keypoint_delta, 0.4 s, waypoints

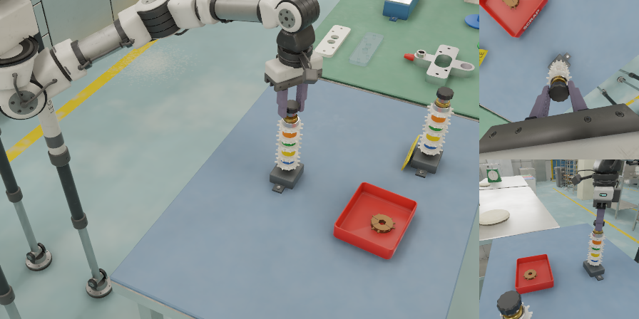R 107 734 996, 0 100 0, -87 0 -49, 34. Camera 936, 0 66 75, 100 0 0

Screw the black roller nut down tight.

R501499501470500464527500532
